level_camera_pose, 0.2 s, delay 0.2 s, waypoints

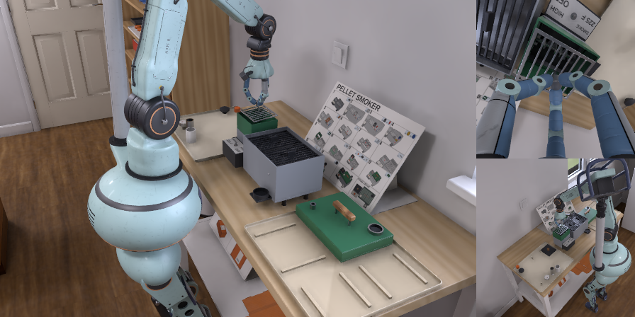R 65 547 1348, -1 100 4, -41 -4 91, 9, tips 0 -13 145, 12 6 147, -10 7 146. Base. Camera 786, 0 50 87, 100 1 0
R516637587499600504459496591009t500500500i500500500m500500500 B500500500

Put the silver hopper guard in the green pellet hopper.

R515638587499600499459500591009t500518489i473486480m525487482
